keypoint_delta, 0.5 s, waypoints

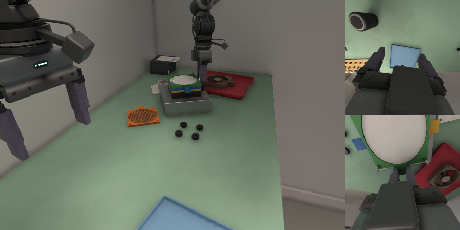R 118 330 901, 0 100 0, -16 0 99, 21. L -186 185 280, 0 100 0, 53 0 85, 94. Base. Camera 453, -1 50 87, 100 2 0

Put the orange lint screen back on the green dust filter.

R501500500502500486497500514 L500500500 B500500500
